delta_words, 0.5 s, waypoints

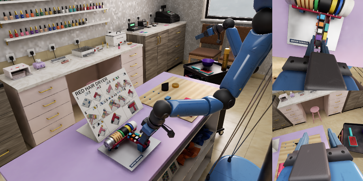R 466 345 1519, -63 47 62, 70 0 71, 68. L 15 645 740, -33 91 26, 63 1 78, 25. Base. Camera 730, -2 46 89, 100 4 0

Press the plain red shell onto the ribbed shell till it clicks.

L right 15 up 16 away 22 ccw 5 tipright 2 open 37 B500500500
